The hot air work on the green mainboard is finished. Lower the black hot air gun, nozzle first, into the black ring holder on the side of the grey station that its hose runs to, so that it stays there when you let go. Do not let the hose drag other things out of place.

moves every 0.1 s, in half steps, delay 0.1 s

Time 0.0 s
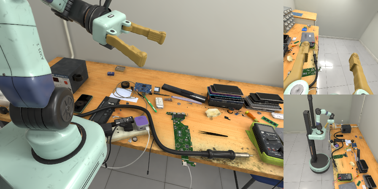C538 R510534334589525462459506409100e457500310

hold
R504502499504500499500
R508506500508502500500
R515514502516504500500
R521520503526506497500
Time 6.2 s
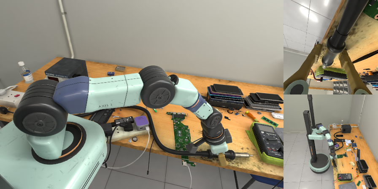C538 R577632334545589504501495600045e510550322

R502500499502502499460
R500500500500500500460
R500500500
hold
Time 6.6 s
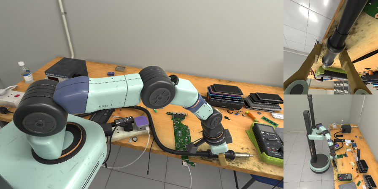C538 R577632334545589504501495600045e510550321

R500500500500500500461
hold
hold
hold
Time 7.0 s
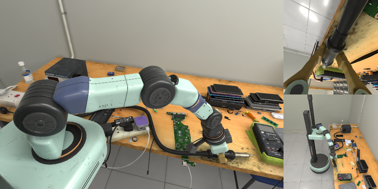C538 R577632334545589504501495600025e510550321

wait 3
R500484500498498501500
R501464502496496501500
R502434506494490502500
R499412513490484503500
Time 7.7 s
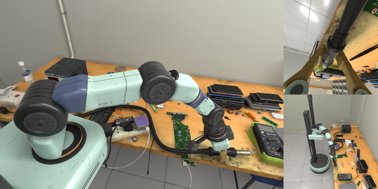C538 R578624334545589504498497600025e509544322

R493398520488476501500
R489398528485470500500
R484410533485466500500
R481424536484464500500
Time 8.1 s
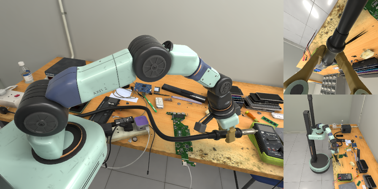C538 R575604339544590504478507597025e504532324

R479438537483462498500
R477446537483462498500
R474454536484464500500
R472458534484464500500
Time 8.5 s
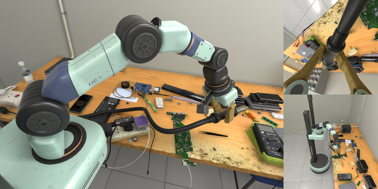C538 R571592347544590504453520586025e499525326

R470462535483464498500
R468466535483464498500
R468468535484464500500
R466472534482464501500
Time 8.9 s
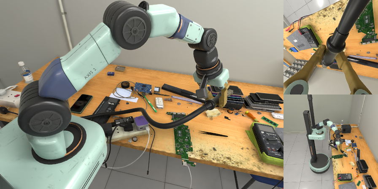C538 R564584355545589504433530567025e494520329

R464474535482464501500
R461474533484462500500
R457476534484462500500
R457478534483464498500
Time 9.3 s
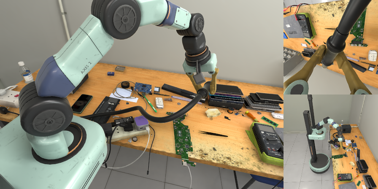C538 R556579362544589505418538542025e489516331

R455480535481464499500
R455482533482464501500
R453484533484464500500
R453484533483464498500
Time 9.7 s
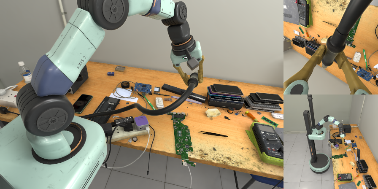C538 R547575370545589505411544514025e483513333

R451484532483462498500
R449484532483462498500
R447486533483464498500
R447488533483464498500
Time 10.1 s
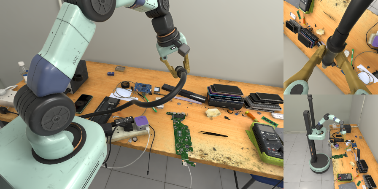C538 R536571377546589506413546485025e477511334

R446488531485462498500
R446488531484462496500
R446488531484462496500
R444492530484464496500
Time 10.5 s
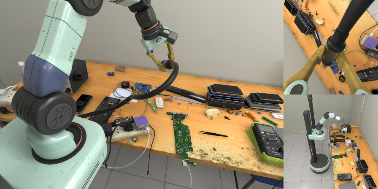C538 R524569384547588509422546457025e472509335

R444492530486464493500
R442492530486462493500
R442492530486462493500
R442492530486462493500
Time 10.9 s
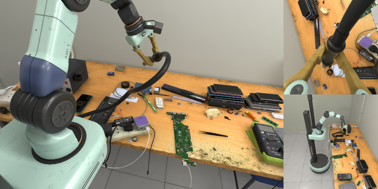C538 R512567391549586513440544433025e466508336

R441492528486462493500
R441494528487462491500
R441496528489462490500
R439496529489464490500
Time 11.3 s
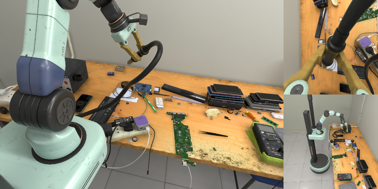C538 R499566397551584519464541416025e461507336

R439494527489464489500
R439496527489462489500
R439498527491462488500
R437498527490464486500
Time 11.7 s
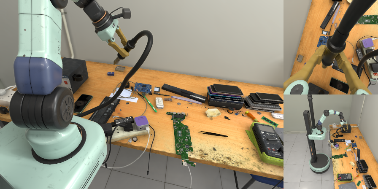C538 R486565403552581527492537407025e456508337

R436498525490464486500
R436498525492464486500
R437498527493462483500
R435498528493464483500
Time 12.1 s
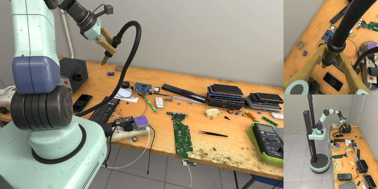C538 R472565409553576537521531407025e451509338

R434500526493464483500
R434502524493464481500
R432500524495464481500
R431502527497466480500
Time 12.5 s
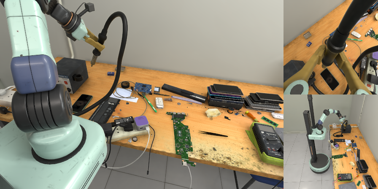C538 R458565415552571548548522415025e445511340

R429504527498466478500
R426506526500468477500
R424508526502468475500
R422512527502470475500
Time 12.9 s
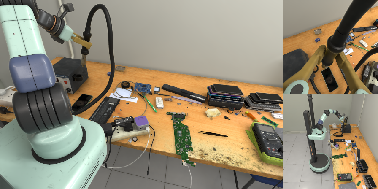C538 R442566421551561560569512429025e437517343

R422520527505476472500
R428528525509484473500
R451528517509494479500
R480524510507500486500
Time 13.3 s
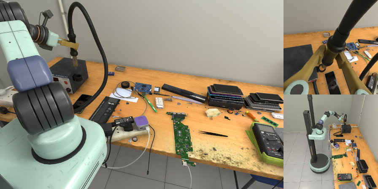C538 R427572426554548569578501438025e426529347

R497514503504502493500
hold
hold
hold
hold
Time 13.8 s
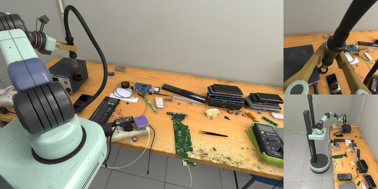C538 R427574426556545570578501437025e425532347

hold
R501498498
R501498498498500499500
R501498498
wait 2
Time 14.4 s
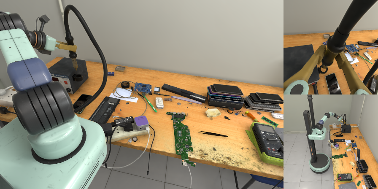C538 R427573426556546569578500437025e425532347

R501508498499500498500
R503518497499500496500
R504530499
R502538499497500497500
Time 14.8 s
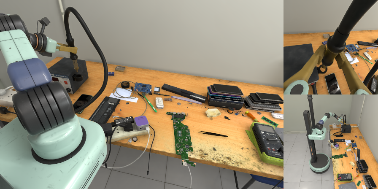C538 R427577426556545569578499437025e424534348

R501536498
R499530498
R499528498
R501528498
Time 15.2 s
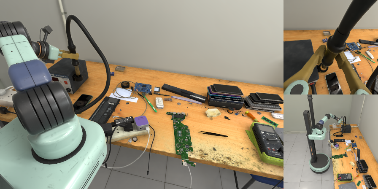C538 R427584426557545569578498437025e423538349

R501530498
R501534498
R501538498
R501542498
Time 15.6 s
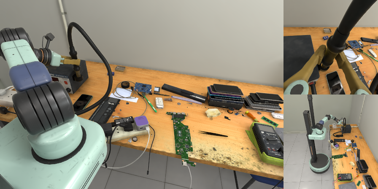C538 R427592426557545569578498437025e423542350

R501536498
R501528498
R501518498
R500510500
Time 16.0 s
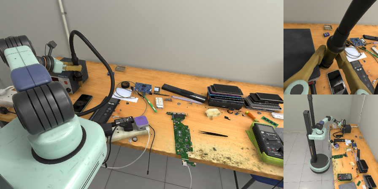C538 R427598426557545569578498437025e422546351

R500504500
hold
hold
R501502498500500500522
hold
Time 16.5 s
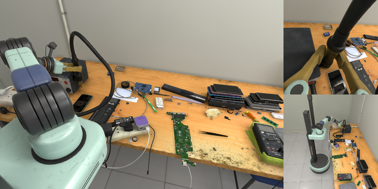C538 R427599426557545569578498437025e422546351

hold
R500502500
hold
hold
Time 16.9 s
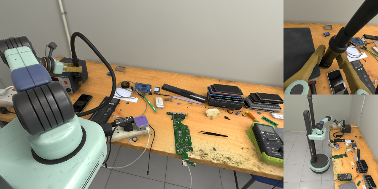C538 R428599425557545569578498437047e422547351

hold
hold
R498500499
R494496493
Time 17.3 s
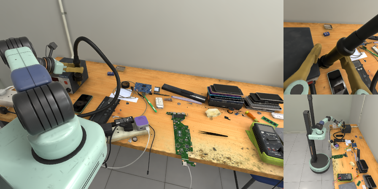C538 R428599425557545569578498437047e422547351

R485488481
R472478466
R462468452
R456464445
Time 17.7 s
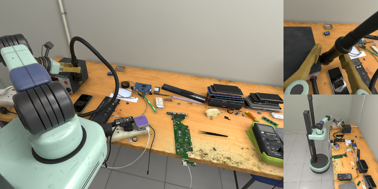C538 R423596420556545569578498438047e419542347

R460468451
R472476464
R486486479
hold
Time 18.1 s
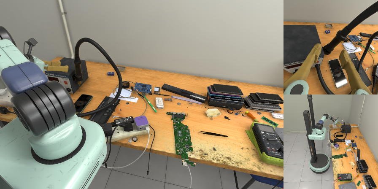C538 R416590411556545569578498438047e416538342

hold
hold
hold
R500500500
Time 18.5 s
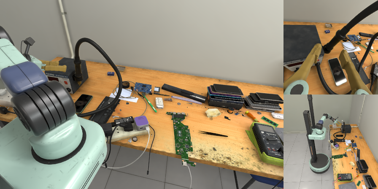C538 R415589411557545569578498437047e416538342

hold
hold
hold
hold
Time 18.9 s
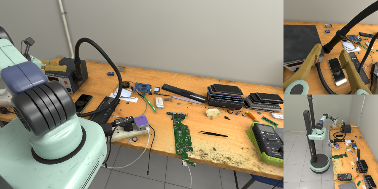C538 R415589411557545569578498437047e416538342

hold
hold
hold
hold
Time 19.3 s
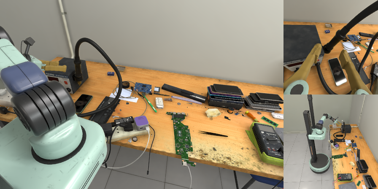C538 R415589411557545569578498437047e416538342

hold
hold
hold
hold
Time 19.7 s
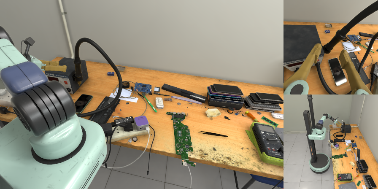C538 R415589411557545569578498437047e416538342

done
